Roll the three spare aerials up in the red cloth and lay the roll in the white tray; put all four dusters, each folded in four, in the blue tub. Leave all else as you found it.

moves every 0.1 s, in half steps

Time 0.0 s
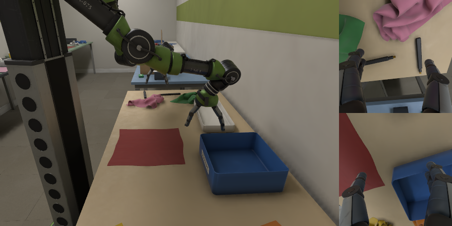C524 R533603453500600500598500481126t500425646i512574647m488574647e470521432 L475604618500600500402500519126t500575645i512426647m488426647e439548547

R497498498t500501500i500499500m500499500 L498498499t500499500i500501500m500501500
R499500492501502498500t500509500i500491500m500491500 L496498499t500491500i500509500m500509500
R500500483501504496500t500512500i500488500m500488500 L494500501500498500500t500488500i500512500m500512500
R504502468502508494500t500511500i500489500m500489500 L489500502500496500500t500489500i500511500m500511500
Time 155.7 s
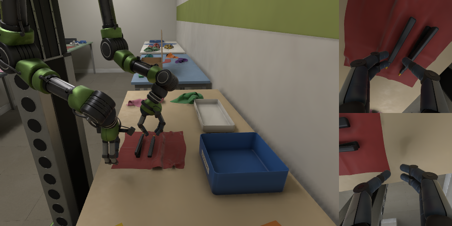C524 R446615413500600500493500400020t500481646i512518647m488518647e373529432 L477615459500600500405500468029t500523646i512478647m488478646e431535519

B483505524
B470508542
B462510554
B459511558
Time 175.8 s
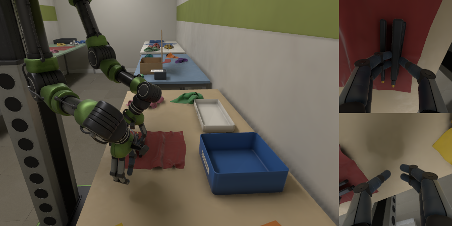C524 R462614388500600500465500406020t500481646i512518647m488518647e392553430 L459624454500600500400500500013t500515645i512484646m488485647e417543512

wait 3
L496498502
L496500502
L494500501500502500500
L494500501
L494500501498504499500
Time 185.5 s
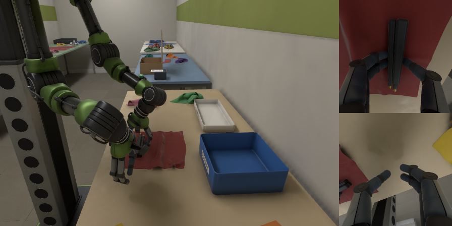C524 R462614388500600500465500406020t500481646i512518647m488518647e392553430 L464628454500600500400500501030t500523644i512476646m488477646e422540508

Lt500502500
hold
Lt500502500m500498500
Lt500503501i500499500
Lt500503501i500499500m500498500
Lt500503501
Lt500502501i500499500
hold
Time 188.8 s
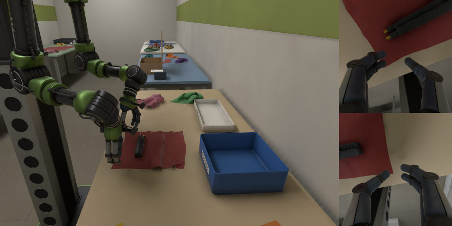C524 R448616416500600500491500400023t500479646i512519647m488520647e372550442 L451616477500600500452500412040t500529645i512472646m488472646e387553540

R479508534500492500500 L482506531500460500500
R482508534500492500500 L480506530500462500500
R482512531500492500500 L480506530501462498500
R484518528500492500500 L481506528501462498500
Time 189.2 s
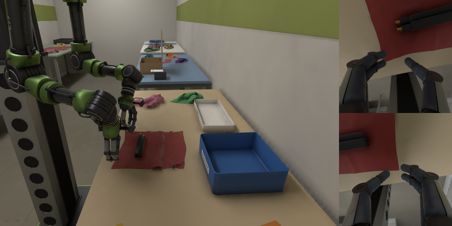C524 R445618422500600500496500400023t500479646i512519647m488520647e368548442 L448617482500600500472500404040t500529645i512472646m488472646e380552545

R488524519500492500500 L482506527501464498500
R490526513 L485510524500466500500
R495524506 L488518519498472499500
R498522503500498500500 L492530514500478500500
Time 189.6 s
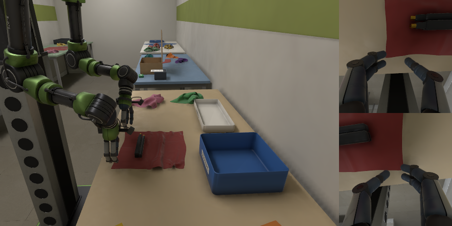C524 R443622424500600500499500400023t500479646i512519647m488520647e367548442 L445619486500600500492500400040t500529645i512472646m488472646e374551549

R499518502 L495534506500484500500
R499514502 L498532503500488500500
L499522502
hold
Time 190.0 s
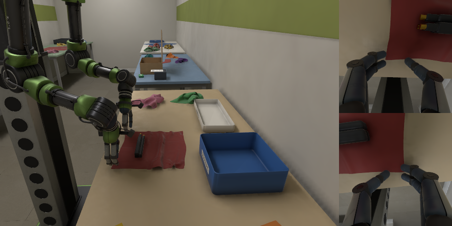C524 R443624424500600500500500400023t500479646i512519647m488520647e367548441 L445624487500600500500500400040t500529645i512472646m488472646e373551549

hold
hold
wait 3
L500500497
hold
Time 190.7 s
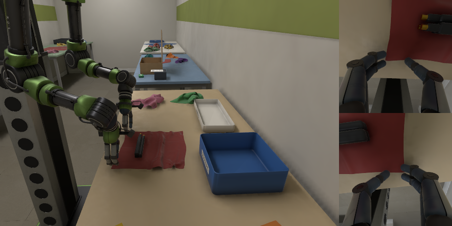C524 R443625424500600500500500400023t500479646i512519647m488520647e367548441 L445625487500600500500500400040t500529645i512472646m488472646e373551549

hold
hold
hold
R500502500 L500500500t500495500i500504500m500504500
R501504498 L501502498
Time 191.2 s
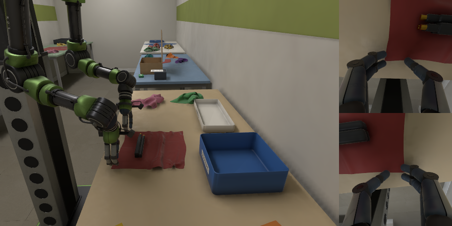C524 R443625424500600500500500400023t500479646i512519647m488520647e367548441 L445625487500600500500500400036t500527645i512474646m488474646e373551549

R501506498 L502506497t500495500i500504500m500504500
R501508498 L502508494t500495500i500504500m500504500
R501510498 L501510496i500504500m500504500
R501510498 L500510497i500504500m500504500
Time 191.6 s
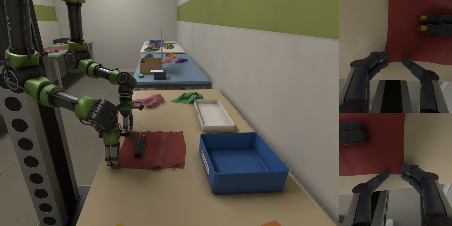C524 R444626424500600500500500400023t500479646i512519647m488520647e368548441 L445626486500600500500500400026t500521645i512478646m488478646e374551549

R500510500 L500508500t500494498i500504499m500504499
L500508500t500499500i500501500m500502500
R499504502 Lt500495498i500503499m500503499
Lt500503501i500500501m500500501
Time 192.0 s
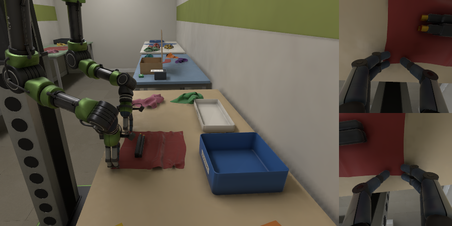C524 R444627424500600500500500400023t500479646i512519647m488520647e368549441 L445628486500600500500500400019t500517644i512481646m488481646e375551548

hold
hold
hold
R500502500 L497502500
R500504500 L497504500
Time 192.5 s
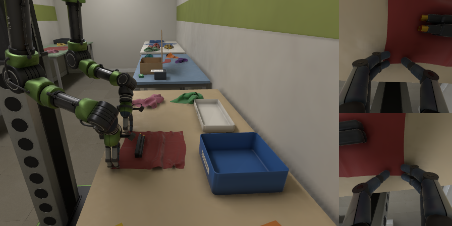C524 R444628424500600500500500400023t500479646i512519647m488520647e368549441 L445628486500600500500500400023t500521645i512481647m488480647e375551548

R500506500 L497506500
L500506500
R497506500
hold
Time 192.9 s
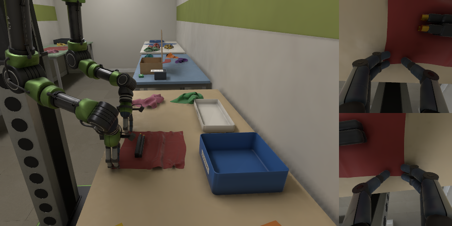C524 R444628424500600500500500400023t500479645i512519647m488519647e368549441 L445628486500600500500500400023t500521645i512481647m488481647e375551548

hold
Rt500504500i500496500m500496500 Lt500496500i500504500m500504500
R499504502t500505500i500495500m500495500 L498504499i500505500m500505500
R499504504i500495500m500495500 L498504496t500495500
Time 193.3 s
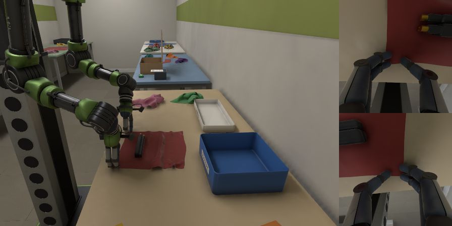C524 R444628424500600500500500400017t500482645i512516647m488516647e368549441 L445628486500600500500500400017t500518645i512484646m488484646e375551548

R498504506t500505500i500495500m500495500 L498504493t500495500i500505500m500505500
R500504507t500505500i500495500m500495500 L498504493t500495500i500505500m500505500
R500502507500500500500t500505500i500495500m500495500 L498504493t500495500
R498502506t500505500i500495500m500495500 L499504494t500495500i500505500m500505500
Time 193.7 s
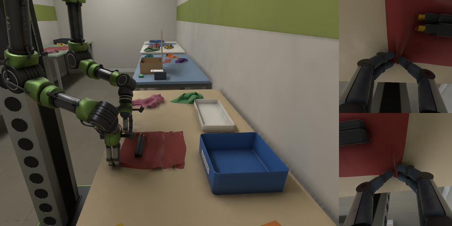C524 R444628426500600500500500400006t500487645i512511647m488511647e368549441 L445628485500600500500500400008t500513645i512489646m488489646e375551548

R498504506t500505500i500495500m500495500 L499504494t500495500i500505500m500505500
R498504506t500505500i500495500m500495500 L499504494t500495500i500505500m500505500
R499504504t500505500i500495500m500495500 L498506496t500495500i500505500m500505500
Rt500505500i500495500m500495500 Lt500495500i500505500m500505500
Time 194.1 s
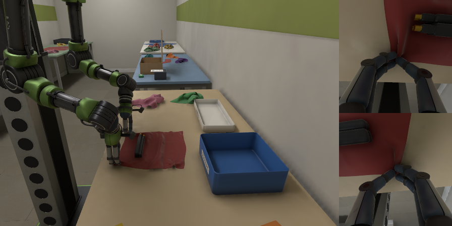C524 R444628427500600500500500400000t500491646i512506647m488505647e367548440 L446628483500600499500499400000t500509646i512494647m488494647e376551548

Rt500501500i500494500m500495500 Lt500495500i500505500m500505500
R498504499t500505498i500496498m500496498 Lt500499500i500503500m500503500
R498504499t500517492i500488494m500488494 L498506503t500488494i500510495m500508496
Rt500526485i500481489m500481489 Lt500478488i500518491m500516491
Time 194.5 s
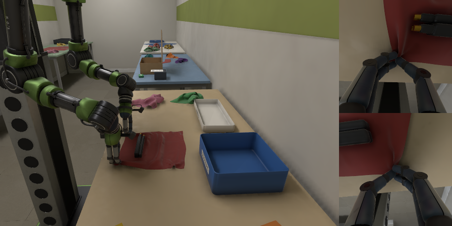C524 R444628427500600500500500400000t500494645i512502646m488503646e367548440 L446628483500600500500500400000t500507645i512496647m488497647e376551548

Rt500528482i500480488m500479488 Lt500471482i500523487m500522487
Rt500525484
Lt500475484m500519489
hold
hold
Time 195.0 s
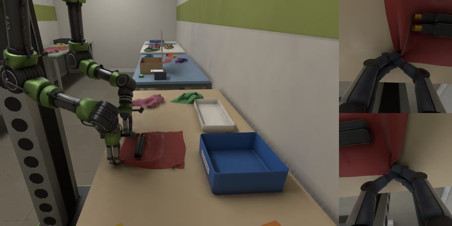C524 R444628427500600500500500400000t500496644i512501645m488503646e367548440 L446628483500600500500500400000t500504644i512498646m488500645e376551548

R500498500 L499502502
R500496500500500503500 L500498503500500503500
R503492500499500504500 L503494502501500506500
R506488499500500507500 L503490502501500508500t500477485
R507484500500500510500i500483490 L506484502500500510500
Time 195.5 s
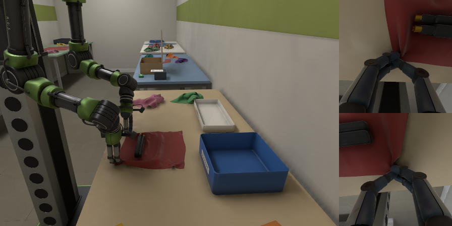C524 R444627427498600500500500400000t500496644i512499644m488503646e368549440 L446627484498600500500500400000t500501643i512500645m488500645e377552547

R509480502500500513500 L507480500500500510500
R509478502500500513500 L510478500500500513500
R510476500499500514500 L510476500499500514500
R513476500499500514500 L513478502501500516500
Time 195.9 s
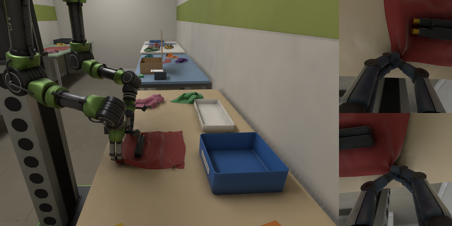C524 R446624427491600500500500400000t500496644i512499644m488503646e371550437 L447624484491600500500500400000t500501643i512500645m488500645e380552545

R517478500501500516500 L516478502501500516500
R522482501501500516500 L519482502501500516500
R523486502501500516500 L523484500501500516500
R526488502501500516500 L524486501501500516500
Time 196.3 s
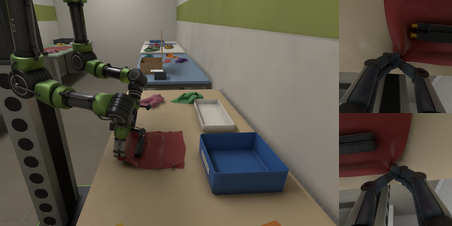C524 R449621427482598500500500400000t500496644i512499644m488503646e378551435 L450621484482598500500500400000t500501643i512500645m488500645e385552542

R526488502501500516500 L524488501499500514500
R526488502499500514500 L522488501500500513500
R523488502499500512500 L520488500500500513500
R519490502500500510500 L517490500500500510500
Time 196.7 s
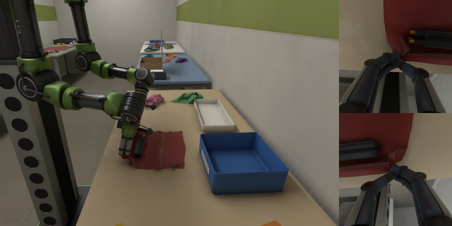C524 R453619427474597500500500400000t500496644i512499644m488503646e385552432 L454619484474597500500500400000t500501643i512500645m488500645e391552538

R514492501501500508500 L513492500501500508500
R512494501501500506500 L509494502501500506500
R507494500499500504500 L507496500499500504500
hold
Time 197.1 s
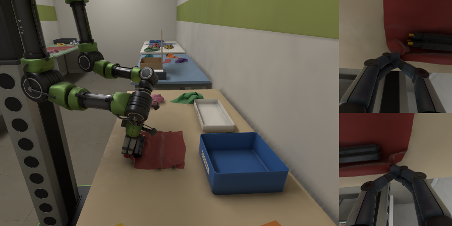C524 R456618427470595500500500400000t500496644i512499644m488503646e389552431 L456618484470595500500500400000t500501643i512500645m488500645e395552537

L502498501
hold
hold
R502500501502500501500 L500500500
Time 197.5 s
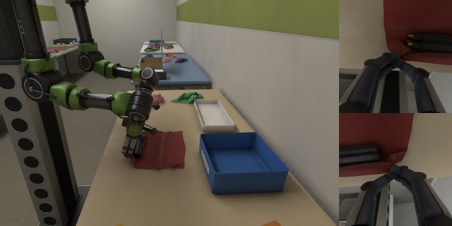C524 R456618427469595500500500400000t500496644i512499644m488503646e390552431 L456618484469595500500500400000t500501643i512500645m488500645e396552537

R504500501500500503500 L503500500500500503500
R507500500499500504500 L506500499501500506500
R512502501500500507500 L509500502500500507500
R514502501500500507500 L512502501500500507500
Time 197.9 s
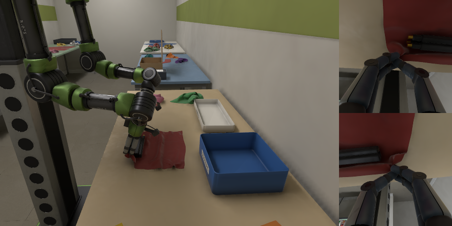C524 R457618427466594500500500400000t500496644i512499644m488503646e392553430 L458618484466594500500500400000t500501643i512500645m488500645e398552536

R519502502501500508500 L514502501501500508500
R520504503500500510500 L517504500500500510500
R523504502499500512500 L519504502500500513500
R523504502500500513500 L520504500499500512500
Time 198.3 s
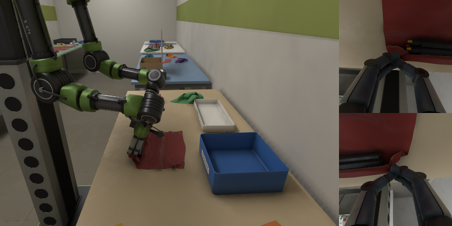C524 R461619427461592500500500400000t500496644i512499644m488503646e398552429 L461619484461592500500500400000t500501643i512500645m488500645e403551534

R524504501500500513500 L520504500500500513500
R523504502500500513500 L520504500500500513500
R522504501500500513500 L520504500500500513500
R520506503500500510500 L517508500499500512500
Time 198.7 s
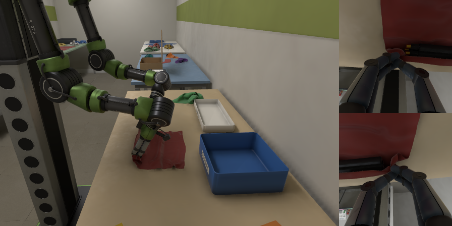C524 R465620427454589500500500400000t500496644i512499644m488503646e407551427 L464620484454589500500500400000t500501643i512500645m488500645e410549531

R519510502500500510500 L517510500499500512500
R516514502499500512500 L514514501499500512500
R514514501500500513500 L512514501502500511500
R512514501499500512500 L510514500500500510500
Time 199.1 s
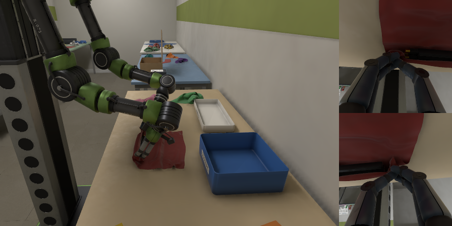C524 R468622428448585500500500400000t500496644i512499644m488503646e414550426 L466622484448585500500500400000t500501643i512500645m488500645e417547529

R510512500500500510500 L507512500500500510500
R509510502500500507500 L506510502500500507500
R507508500500500507500 L506508502500500507500
R506506502 L504508501
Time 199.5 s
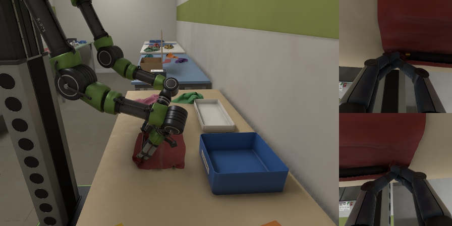C524 R469624428444583500500500400000t500496644i512499644m488503646e420548425 L468624484444583500500500400000t500501643i512500645m488500645e423545528

R504504501500500503500 L503504500500500503500
R502502501 L500502500
hold
L499500502500500500500
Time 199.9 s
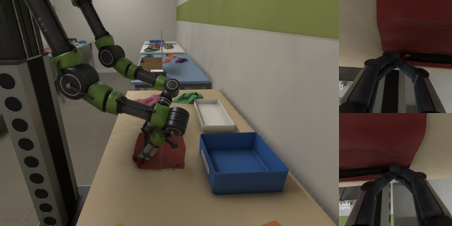C524 R470624428443582500500500400000t500496644i512499644m488503646e422548425 L468624484443582500500500400000t500501643i512500645m488500645e425544527

hold
hold
R499500502499500502500
hold
hold
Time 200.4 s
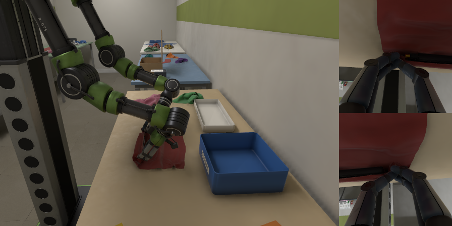C524 R470624428443582500500500400000t500496644i512498644m488503646e422548425 L468625484443582500500500400000t500501643i512500645m488500645e425544527

hold
R500498500
R502498501 L500498500
R504498501 L504498501
R504498501 L506498502
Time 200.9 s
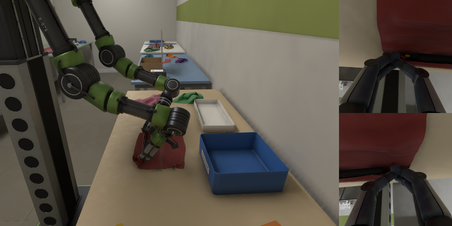C524 R470624428443582500500500400000t500496644i512498644m488503646e423547424 L469624484443582500500500400000t500501643i512500645m488500645e425544527

R507498500 L509498502
R509498502 L509498502
R512498501 L512498501
R513498502 L512500501
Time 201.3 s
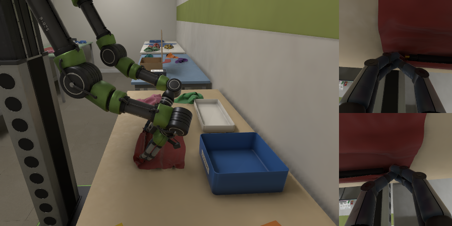C524 R472624428443582500500500400000t500496644i512498644m488503646e424547424 L470624484443582500500500400000t500501643i512500645m488500645e427543527

R512498501 L512500501
R510498503 L512498501
R509498502 L509498502
R507498500 L506498502
